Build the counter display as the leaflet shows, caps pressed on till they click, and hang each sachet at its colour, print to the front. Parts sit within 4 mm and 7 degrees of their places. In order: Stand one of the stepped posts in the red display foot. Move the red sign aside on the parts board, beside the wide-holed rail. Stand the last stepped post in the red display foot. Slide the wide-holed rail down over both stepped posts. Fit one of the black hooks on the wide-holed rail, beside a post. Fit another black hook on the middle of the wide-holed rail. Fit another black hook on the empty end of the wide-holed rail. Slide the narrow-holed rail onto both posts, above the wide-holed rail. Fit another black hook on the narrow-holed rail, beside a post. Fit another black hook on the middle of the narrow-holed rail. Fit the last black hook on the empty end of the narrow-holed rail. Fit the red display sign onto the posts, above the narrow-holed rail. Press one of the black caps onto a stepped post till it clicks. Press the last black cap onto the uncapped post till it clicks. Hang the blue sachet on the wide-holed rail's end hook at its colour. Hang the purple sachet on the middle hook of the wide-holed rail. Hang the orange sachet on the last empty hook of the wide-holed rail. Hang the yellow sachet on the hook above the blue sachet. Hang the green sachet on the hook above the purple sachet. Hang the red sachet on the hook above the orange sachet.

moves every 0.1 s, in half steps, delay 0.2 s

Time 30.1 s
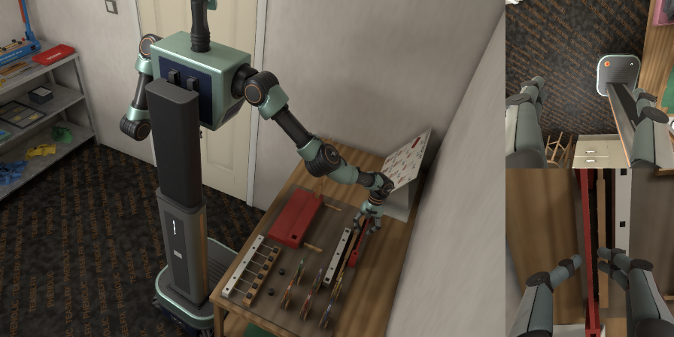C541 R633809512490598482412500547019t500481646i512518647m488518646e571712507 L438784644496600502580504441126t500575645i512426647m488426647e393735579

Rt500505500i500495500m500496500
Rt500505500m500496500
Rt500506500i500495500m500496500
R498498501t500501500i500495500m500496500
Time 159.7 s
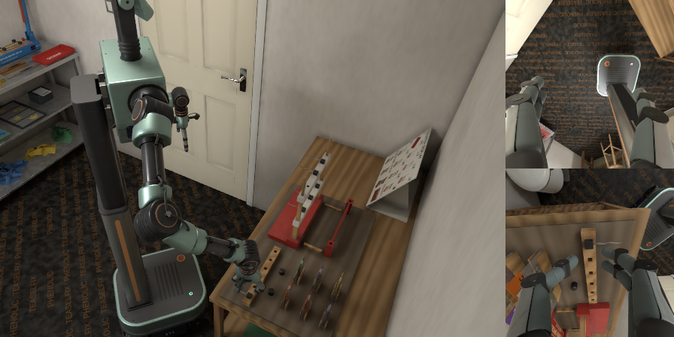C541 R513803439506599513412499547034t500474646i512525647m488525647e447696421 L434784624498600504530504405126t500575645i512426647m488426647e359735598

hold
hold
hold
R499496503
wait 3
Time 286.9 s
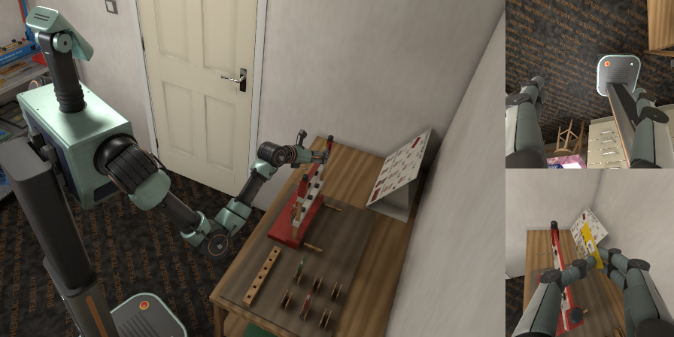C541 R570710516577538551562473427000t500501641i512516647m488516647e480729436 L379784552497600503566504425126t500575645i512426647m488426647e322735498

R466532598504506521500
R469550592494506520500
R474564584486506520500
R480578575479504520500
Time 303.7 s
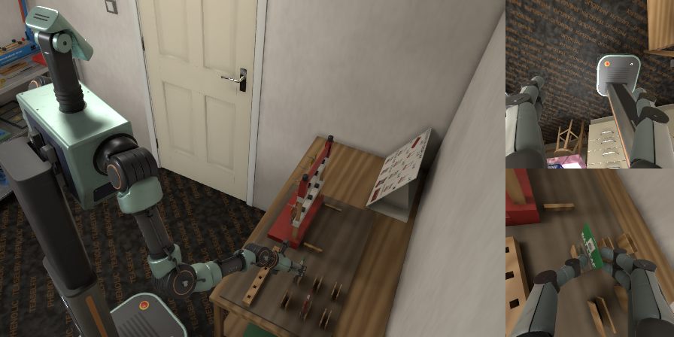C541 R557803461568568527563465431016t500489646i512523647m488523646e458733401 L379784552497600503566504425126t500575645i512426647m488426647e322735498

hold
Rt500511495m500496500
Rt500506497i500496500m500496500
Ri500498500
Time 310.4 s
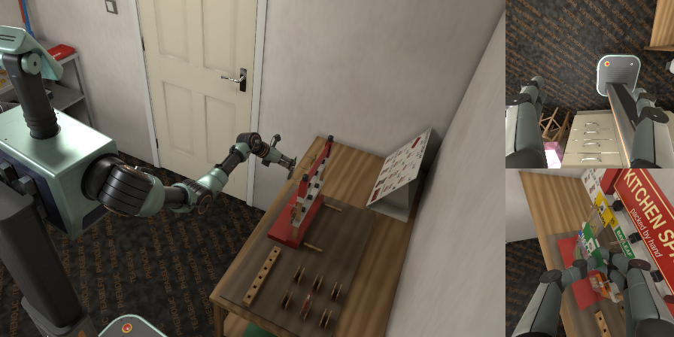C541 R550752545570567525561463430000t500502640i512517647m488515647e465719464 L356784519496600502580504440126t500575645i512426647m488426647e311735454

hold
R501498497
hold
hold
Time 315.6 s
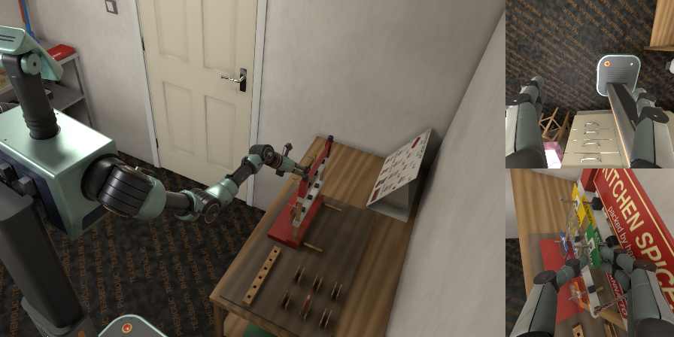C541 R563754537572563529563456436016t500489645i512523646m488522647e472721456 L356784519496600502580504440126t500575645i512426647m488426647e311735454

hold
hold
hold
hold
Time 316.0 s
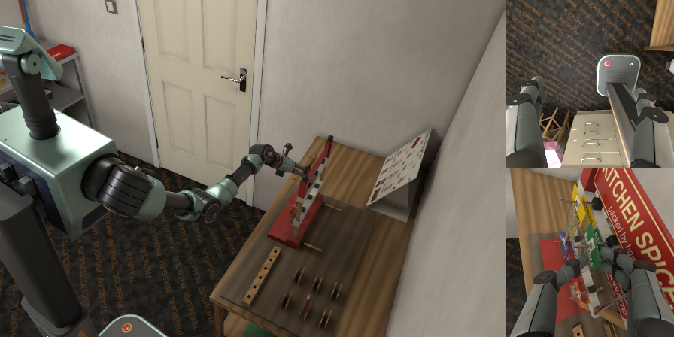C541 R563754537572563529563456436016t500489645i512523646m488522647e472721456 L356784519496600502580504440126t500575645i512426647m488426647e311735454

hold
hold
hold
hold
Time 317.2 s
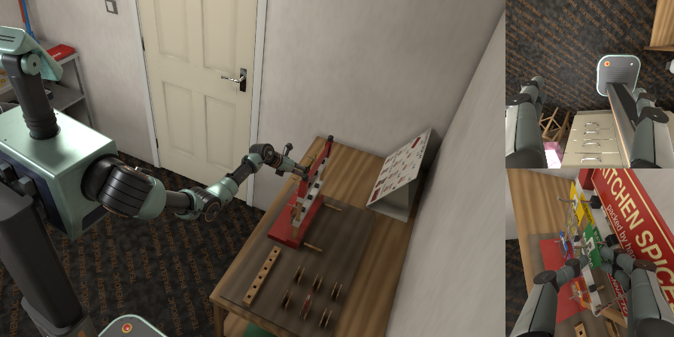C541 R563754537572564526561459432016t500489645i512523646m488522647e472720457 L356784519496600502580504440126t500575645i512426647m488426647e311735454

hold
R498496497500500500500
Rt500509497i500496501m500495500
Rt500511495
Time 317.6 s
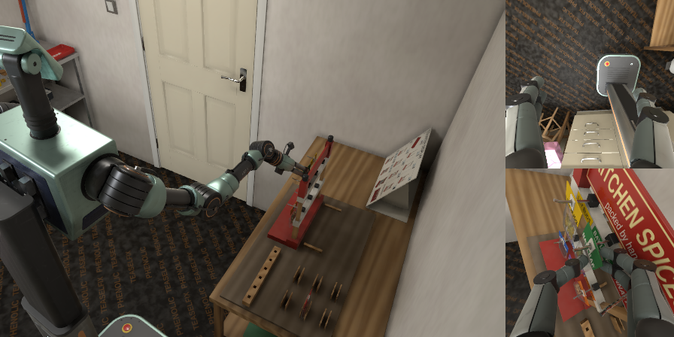C541 R563754537572565523558461429016t500489645i512523646m488522647e472718460 L356784519496600502580504440126t500575645i512426647m488426647e311735454

Rt500511495i500495500m500495500
Rt500507496i500496499
Rm500498500
hold
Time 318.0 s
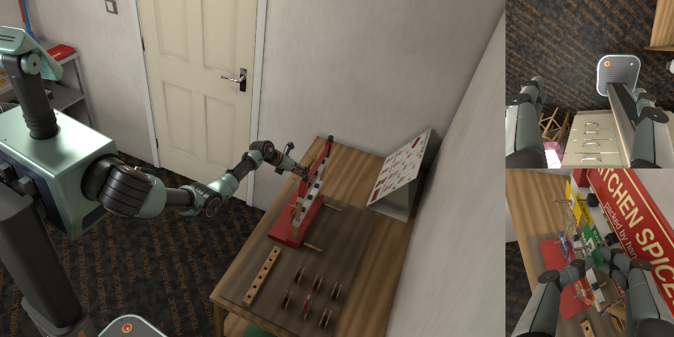C541 R563754537572565523558461429001t500500641i512519647m488518647e472718460 L355784519496600502580504440126t500575645i512426647m488426647e311735454

Rt500502499
Ri500497500m500498499
Rt500503500i500496500m500497499
Rm500497498
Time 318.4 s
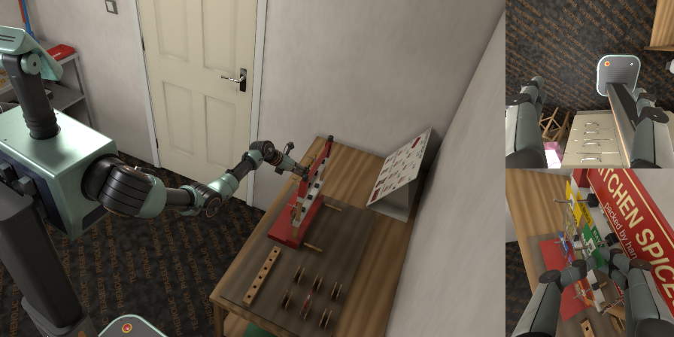C541 R563754537572565523558461429000t500501640i512518647m488517647e472718460 L356784519496600502580504440126t500575645i512426647m488426647e311735454

Ri500496499
Ri500495499m500497498
Rt500501499i500495498
R499498498500498500500t500500499m500496499
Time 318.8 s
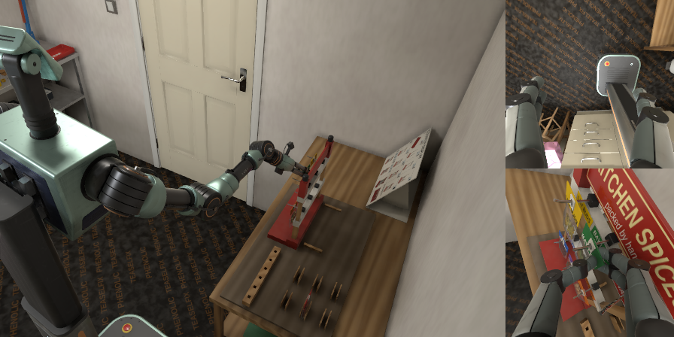C541 R563754537572565523558461429000t500502641i512517647m488517646e472718460 L355784519496600502580504440126t500575645i512426647m488426647e311735454

R496496498499490498500t500500498i500497498m500495499
R495494496499482498500
R499498494499486498500
R501500495500494500500
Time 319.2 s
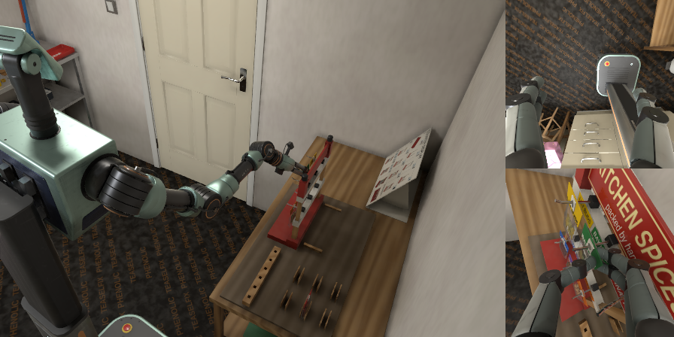C541 R562754537571565526561460432000t500501640i512515646m488516646e472718459 L355784519496600502580504440126t500575645i512426647m488426647e311735454

hold
hold
hold
hold
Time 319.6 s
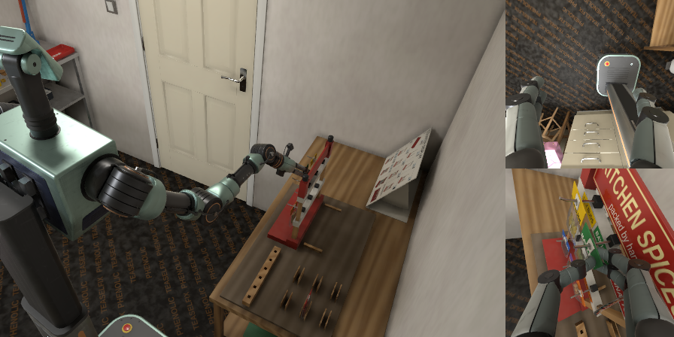C541 R562754537570565529564460435000t500500640i512515646m488515646e473720457 L356784519496600502580504440126t500575645i512426647m488426647e311735454

hold
R501498497
hold
Rt500500501i500502500m500503500
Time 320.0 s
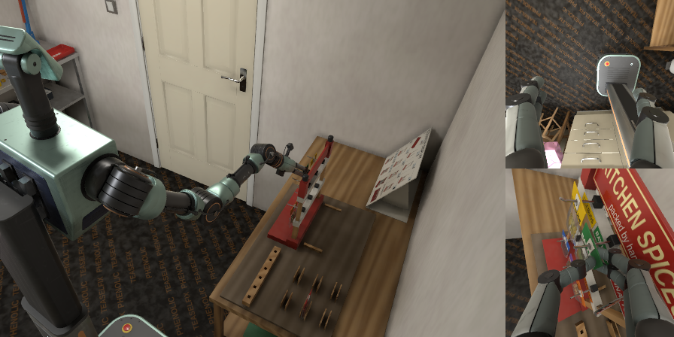C541 R563754537570565529564460435000t500500640i512515646m488515646e473720457 L356784519496600502580504440126t500575645i512426647m488426647e311735454

Rt500489505i500504499m500503499
Rm500503499
Rt500489505i500504499m500503499
Ri500505501m500506501
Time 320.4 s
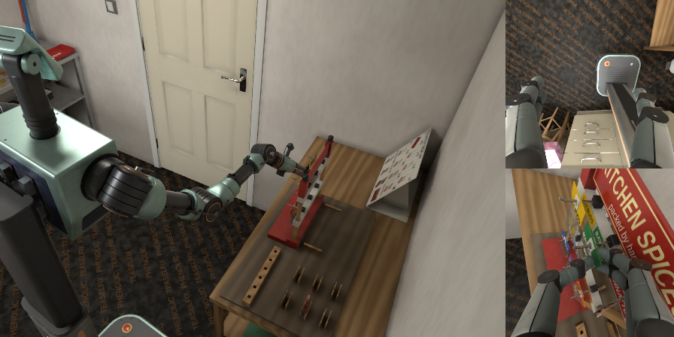C541 R563755537570565529564460435004t500496642i512517646m488517646e473720457 L355784519496600502580504440126t500575645i512426647m488426647e311735454

Rt500498501
hold
Rt500501500
hold
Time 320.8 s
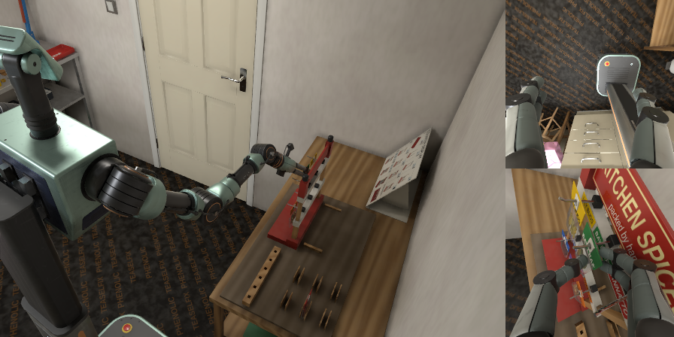C541 R563755537570565529564460435016t500488646i512522646m488522646e473720457 L356784519496600502580504440126t500575645i512426647m488426647e311735454

hold
hold
hold
hold
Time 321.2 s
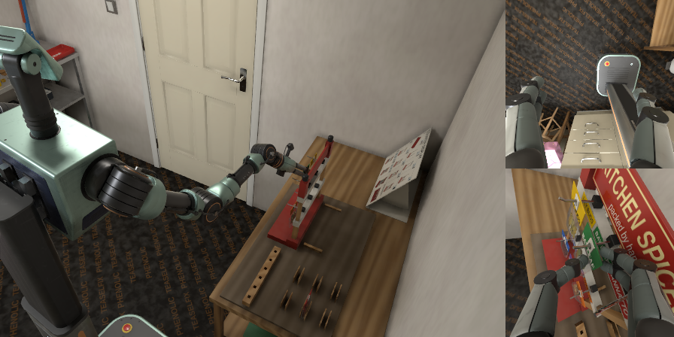C541 R563755537570565529564460435016t500489646i512523646m488523646e473720457 L356784519496600502580504440126t500575645i512426647m488426647e311735454

hold
hold
hold
hold
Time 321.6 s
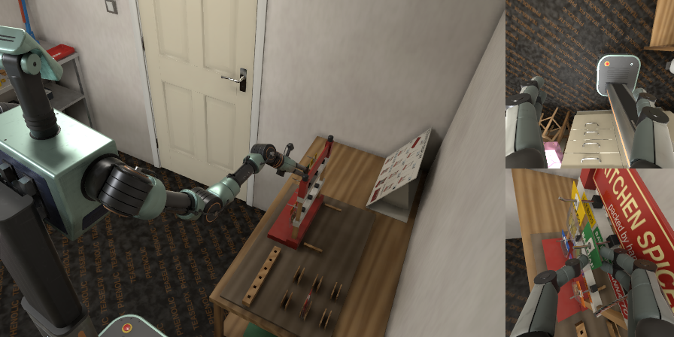C541 R563755537570565529564460435016t500489646i512523646m488523646e473720457 L356784519496600502580504440126t500575645i512426647m488426647e311735454

hold
hold
hold
hold
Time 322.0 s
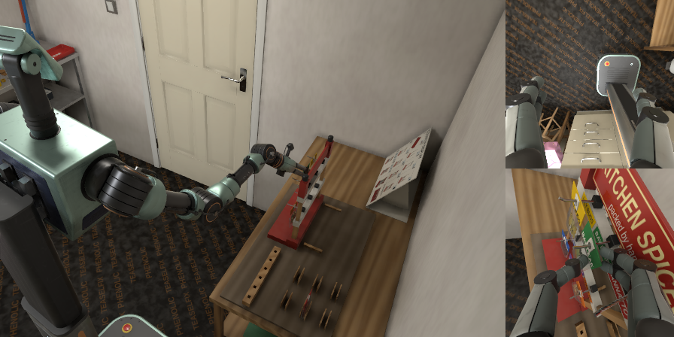C541 R563755537570565529564460435016t500489646i512523646m488523646e473720457 L356784519496600502580504440126t500575645i512426647m488426647e311735454

hold
hold
hold
hold
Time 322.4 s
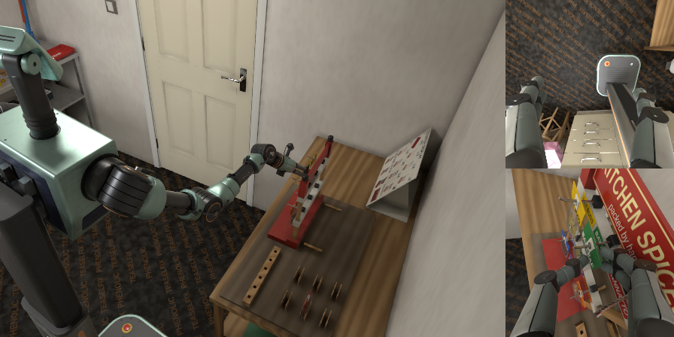C541 R563755537570565529564460435016t500489646i512523646m488523646e473720457 L356784519496600502580504440126t500575645i512426647m488426647e311735454

hold
hold
hold
hold
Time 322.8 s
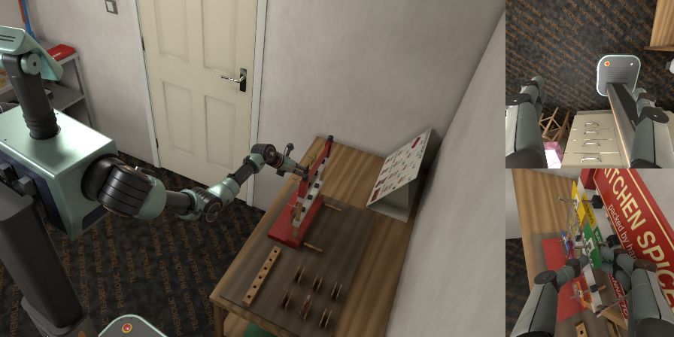C541 R563755537570565529564460435016t500489646i512523646m488523646e473720457 L356784519496600502580504440126t500575645i512426647m488426647e311735454

hold
hold
hold
hold
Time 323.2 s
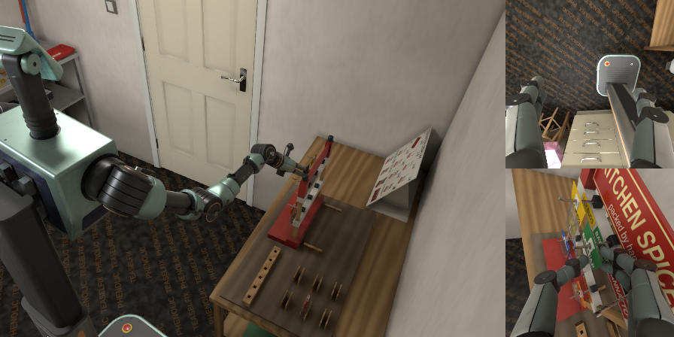C541 R563755537570565529564460435016t500489646i512523646m488523646e473720457 L356784519496600502580504440126t500575645i512426647m488426647e311735454

hold
hold
hold
hold
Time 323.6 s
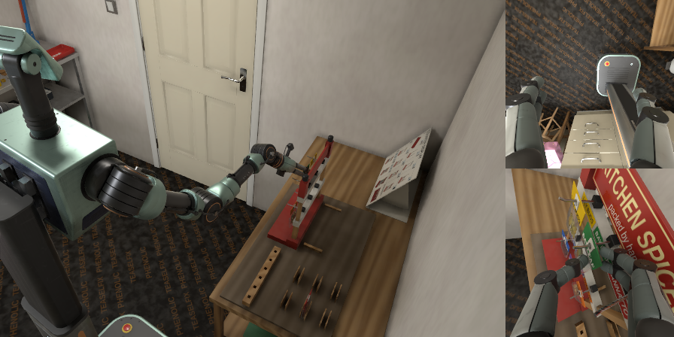C541 R563755537570565529564460435016t500489646i512523646m488523646e473720457 L356784519496600502580504440126t500575645i512426647m488426647e311735454

hold
R497494495
R490480487
R483466475
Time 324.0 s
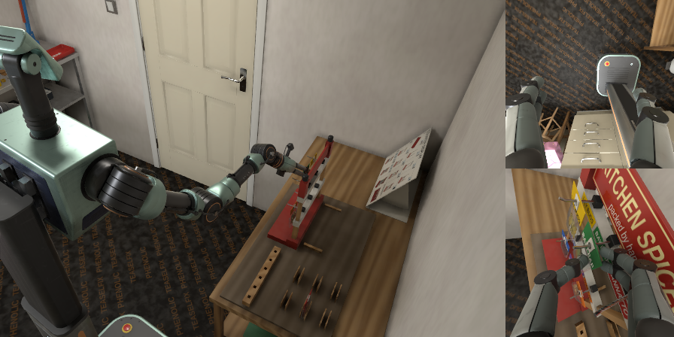C541 R563754537570565529564460435016t500489646i512523646m488523646e473720457 L356784519496600502580504440126t500575645i512426647m488426647e311735454

R475454466502498499500
R466452464503498498500
R446458458516494495500
R430470451526492493500
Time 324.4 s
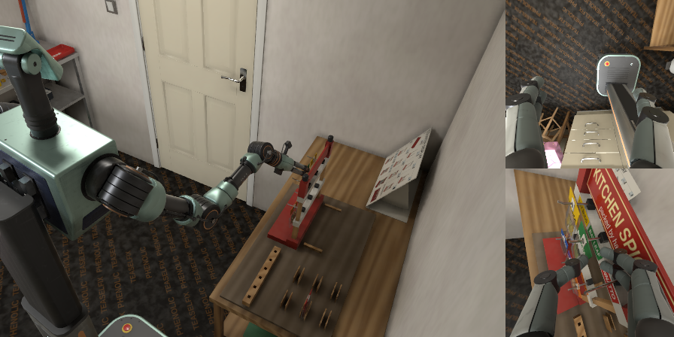C541 R559748532570564530565460435016t500489646i512523646m488523646e471724452 L356784519496600502580504440126t500575645i512426647m488426647e311735454

R427492430528494492500
R440508413526498493500
R458528401518500496500
R478536399510502496500
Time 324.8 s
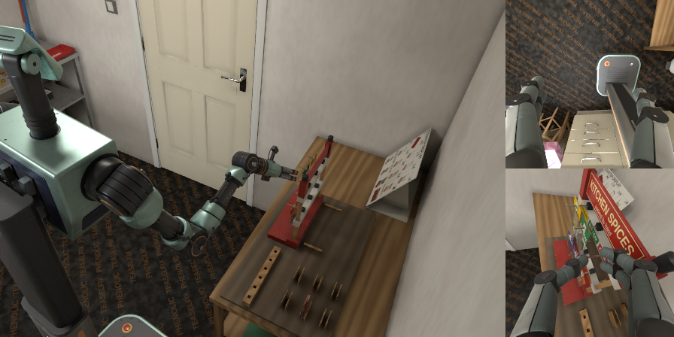C541 R546743520572555543566468432016t500489646i512523646m488523646e463735436 L355784519496600502580504440126t500575645i512426647m488426647e311735454

R493544396502502496500
R502546400498502497500
R508552399493500497500
R512550401492500498500
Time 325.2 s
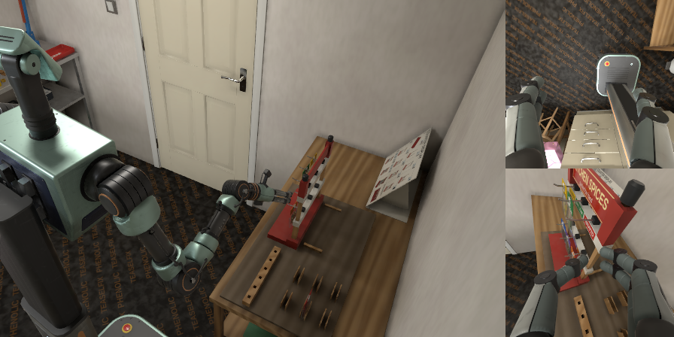C541 R542751499573550546564470429016t500489646i512523646m488523646e460739409 L356784519496600502580504440126t500575645i512426647m488426647e311735454

R515550402488500500500
R517550405487500501500
R520554403485500502500
R520554403486500504500
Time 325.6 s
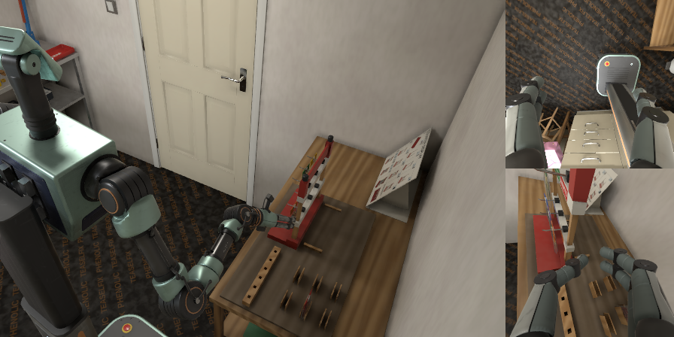C541 R544762479574553542564465432016t500489646i512523646m488523646e466731385 L356784519496600502580504440126t500575645i512426647m488426647e311735454

R520552406487502506500
R520548406487502506500
R520548403486504508500
R519548401487504510500
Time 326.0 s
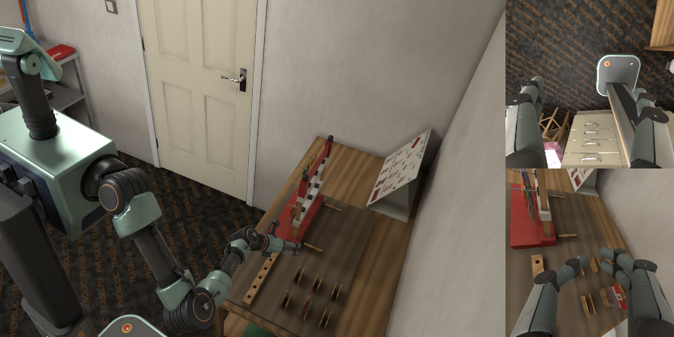C541 R549773459572559537565461435016t500489646i512523646m488523646e473718370 L356784519496600502580504440126t500575645i512426647m488426647e311735454

R519544404489506509500
R518544400490506511500
R517540401489506513500
R514536405489506513500
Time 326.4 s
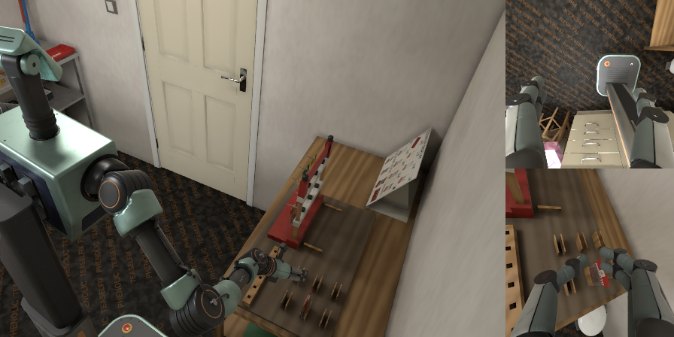C541 R553784439569566529566460436016t500489646i512523646m488523646e479705363 L356784519496600502580504440126t500575645i512426647m488426647e311735454

R508528425492504510500
R503522447495502508500
R500514477496502505500
R501510497
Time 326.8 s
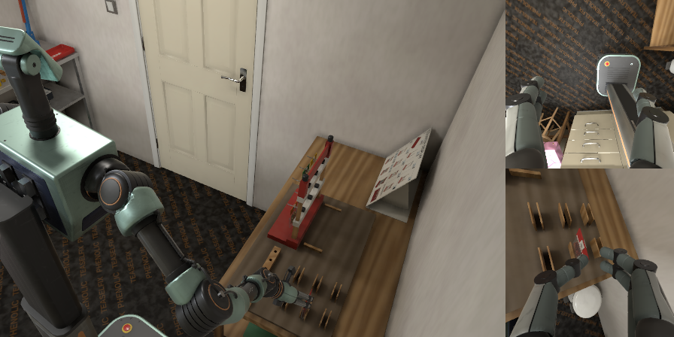C541 R556791421564573523567462437016t500489646i512523646m488523646e483696360 L356784519496600502580504440126t500575645i512426647m488426647e311735454

R500506507
hold
hold
hold
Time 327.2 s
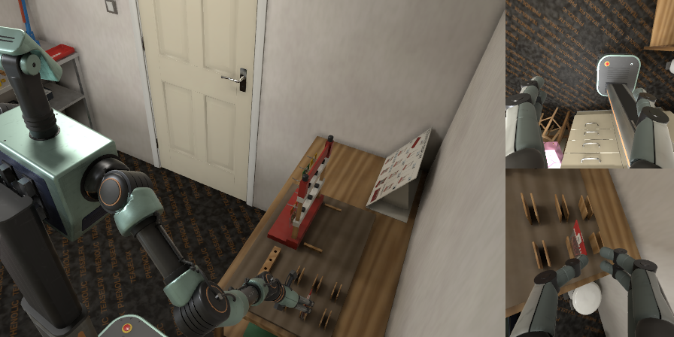C541 R556794420563575522567462436016t500489646i512523646m488523646e482698360 L356784519496600502580504440126t500575645i512426647m488426647e311735454

hold
R498498501
R499500503
R505516511499500498500
R506534522
R507542526501500497500
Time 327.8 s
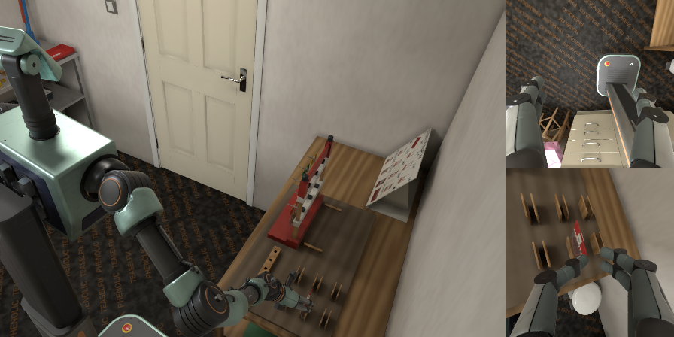C541 R557794420563575522567462437016t500489646i512523646m488523646e481699360 L356784519496600502580504440126t500575645i512426647m488426647e311735454

R507536524
R506524517499500498500
R502512511
hold
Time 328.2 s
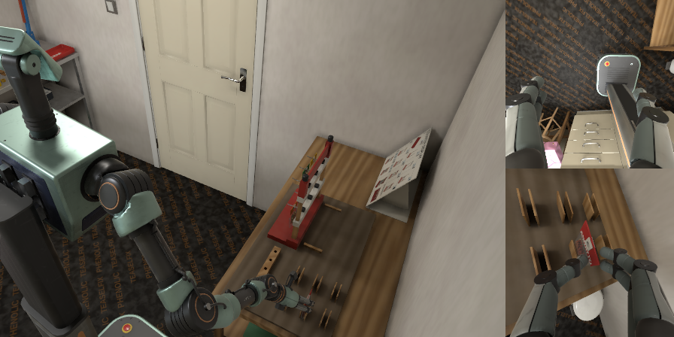C541 R559803425564574522567461437016t500489646i512523646m488523646e475713366 L356784519496600502580504440126t500575645i512426647m488426647e311735454

hold
hold
hold
R499496498498502501500
hold
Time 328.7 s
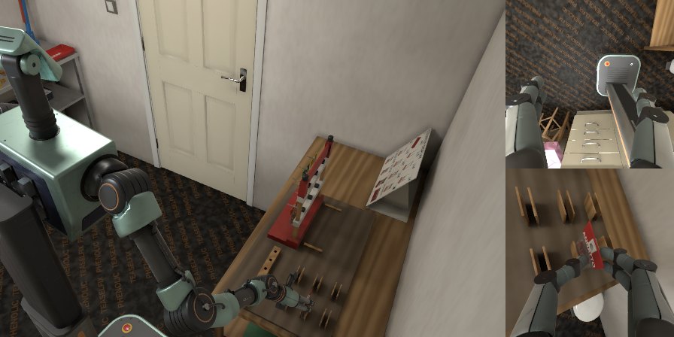C541 R559804426564574521566460437016t500489646i512523646m488523646e474716368 L356784519496600502580504440126t500575645i512426647m488426647e311735454

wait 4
R498498501
hold
R497498502
hold
hold
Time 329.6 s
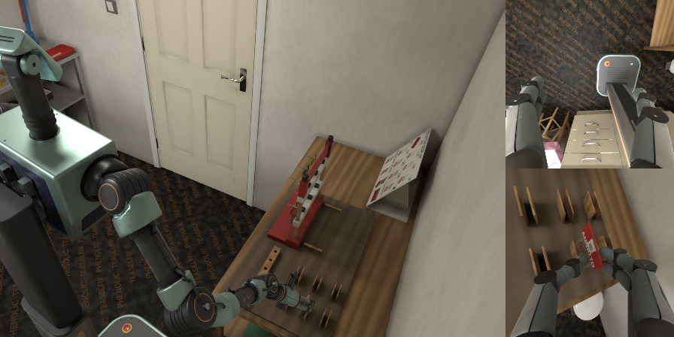C541 R559803425564574520566460436016t500489646i512523646m488523646e474716368 L356784519496600502580504440126t500575645i512426647m488426647e311735454

Rt500510496i500496501m500496501
Rt500512494
Rt500511494m500496500
Ri500496500m500495500
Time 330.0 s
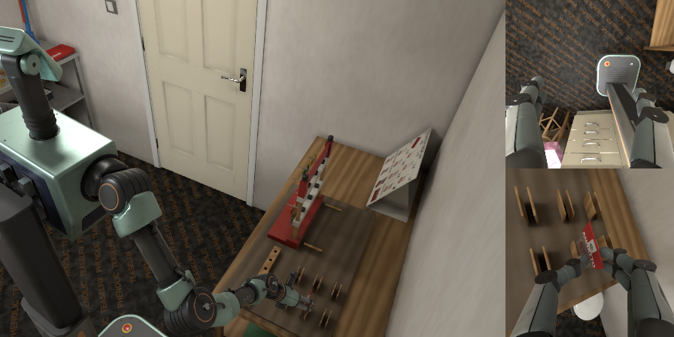C541 R559803426564574520566460436011t500493644i512521647m488522647e474716368 L356784519496600502580504440126t500575645i512426647m488426647e311735454

Rt500503498
hold
Ri500497499
Rt500502500i500496499m500498499
Rt500503500i500495498
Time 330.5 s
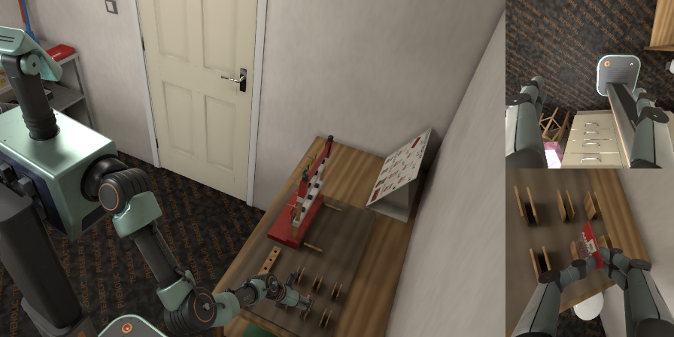C541 R559804426564574520566460436000t500501639i512517647m488517647e474716368 L356784519496600502580504440126t500575645i512426647m488426647e311735454

Rt500504500i500494498
Ri500494498m500498499
hold
R500494500t500502499i500493498m500497498
R500474500
R499450498
R497436499
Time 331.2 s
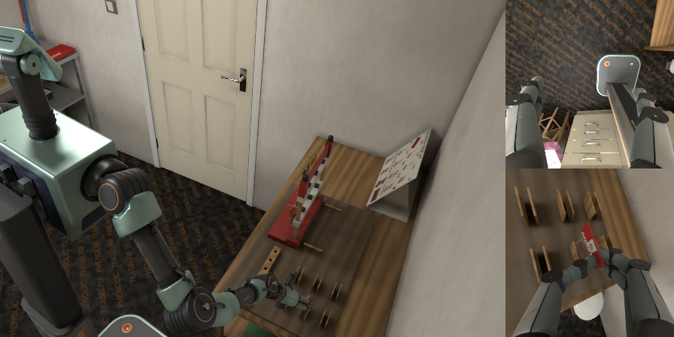C541 R559803426564574520566460436000t500502641i512517647m488517647e474716368 L356784519496600502580504440126t500575645i512426647m488426647e311735454

R495432508502500499500
R483440541503500498500
R470452574507498496500
R465460596510498496500
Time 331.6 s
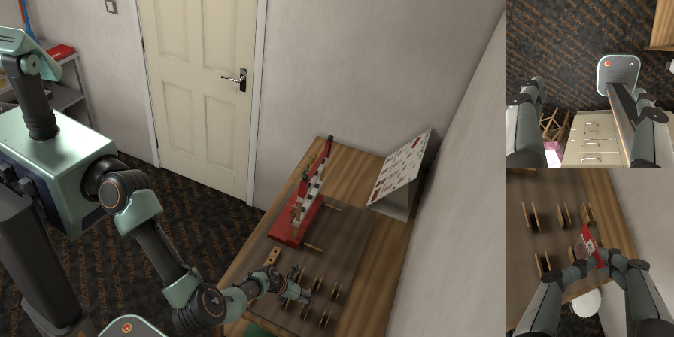C541 R559792426564574520566460436000t500502641i512515647m488518646e481703363 L356784519496600502580504440126t500575645i512426647m488426647e311735454

R463460605511500495500
R461460606511502495500
R463460607511502495500
R464460606511504498500
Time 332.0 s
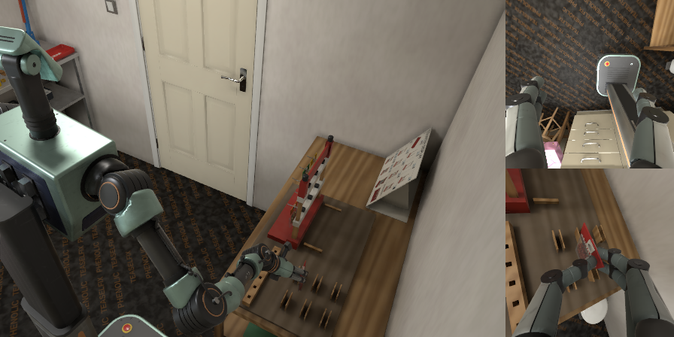C541 R553783444566571525566463434000t500502641i512515647m488518646e479709366 L356784519496600502580504440126t500575645i512426647m488426647e311735454

R465458608512504500500
R466458605510504501500
R465458608509506504500
R467460607508506505500
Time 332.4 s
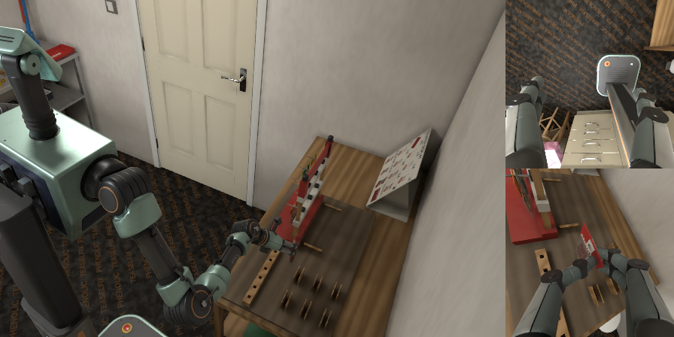C541 R546775466568568529563467430000t500502641i512515647m488518646e470726379 L356784519496600502580504440126t500575645i512426647m488426647e311735454

R470462608506504506500
R472462608502504508500
R477460608501504509500
R484460608495502508500
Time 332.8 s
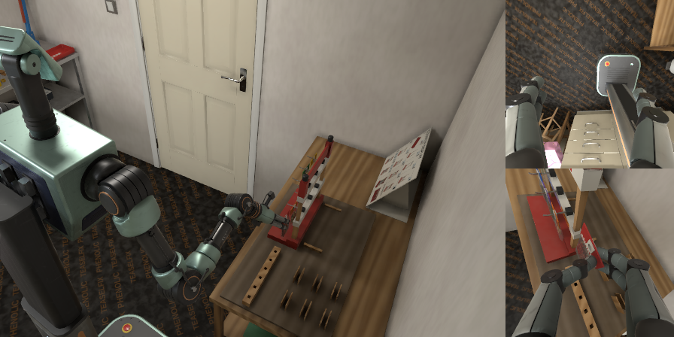C541 R540767488566569530561473426000t500502641i512515647m488518646e461738403 L356784519496600502580504440126t500575645i512426647m488426647e311735454

R491458608491502508500
R502454607487500506500
R515454597484500505500
R526464566485500502500
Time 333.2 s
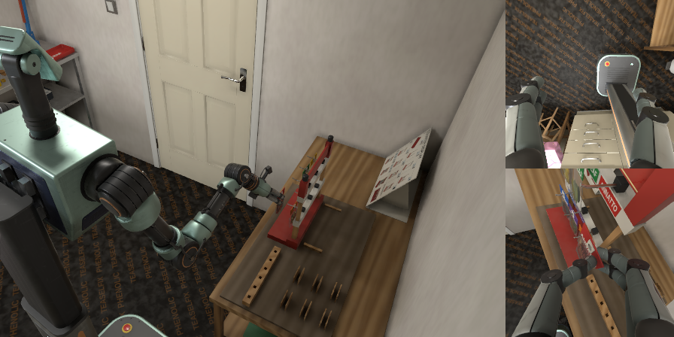C541 R536759511563573526561474425000t500502641i512515647m488518646e457738432 L356784519496600502580504440126t500575645i512426647m488426647e311735454

R533474538488500500500
R527488509
R520494495
R510498489
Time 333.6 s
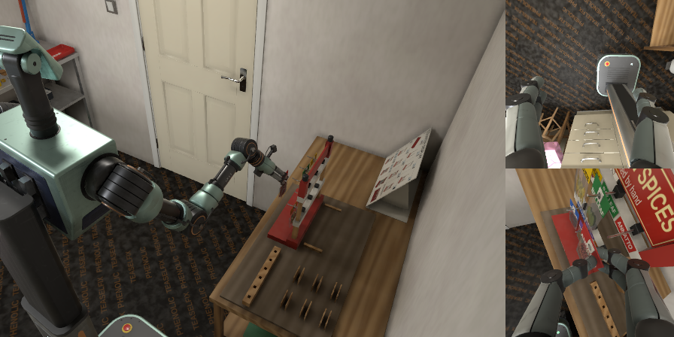C541 R541752527561577518562468428000t500502641i512515647m488518646e462729452 L355784520496600502580504440126t500575645i512426647m488426647e311735454

R505498492
hold
hold
R497498499500502500500
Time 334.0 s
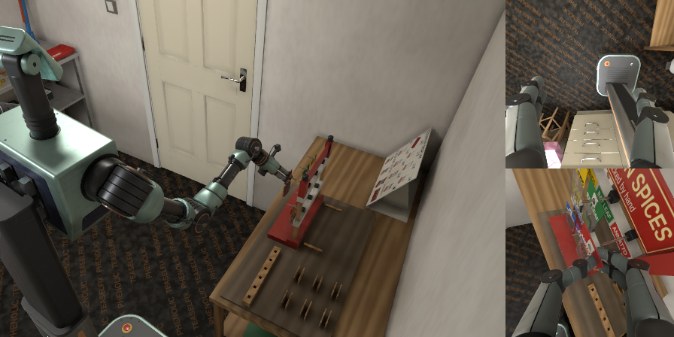C541 R544752526561577518562467429000t500502641i512515647m488518646e464728452 L355784519496600502580504440126t500575645i512426647m488426647e311735454

R499498498
hold
hold
hold
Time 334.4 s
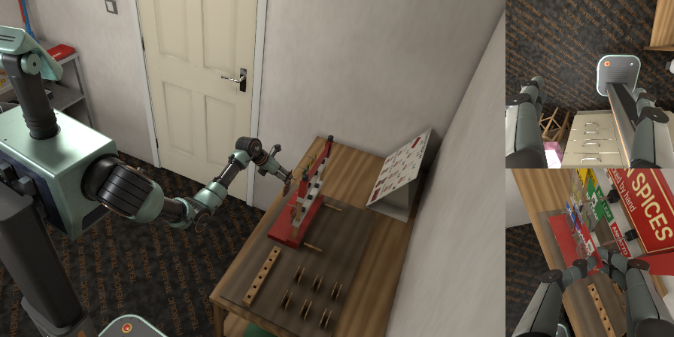C541 R544752526561577517561467428000t500502641i512515647m488518646e464728453 L355784519496600502580504440126t500575645i512426647m488426647e311735454

hold
R498498497
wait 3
R503496493500500504500
R508494490501500506500
R510494489503500505500
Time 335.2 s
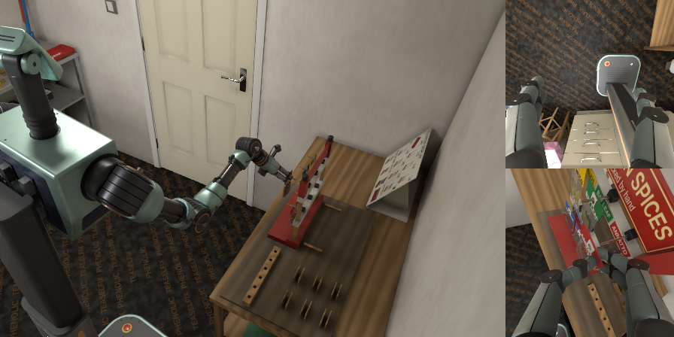C541 R544752526561577517561467428000t500502641i512515647m488518646e464728452 L355784519496600502580504440126t500575645i512426647m488426647e311735454

R508500490
R508500490
R507500493
R509500492
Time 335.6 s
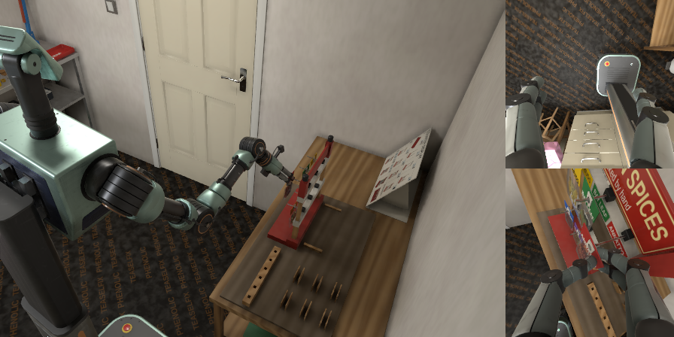C541 R546752524559579518562470428000t500502641i512515647m488518646e467727451 L356784519496600502580504440126t500575645i512426647m488426647e311735454

R511500491
R507498493
hold
hold
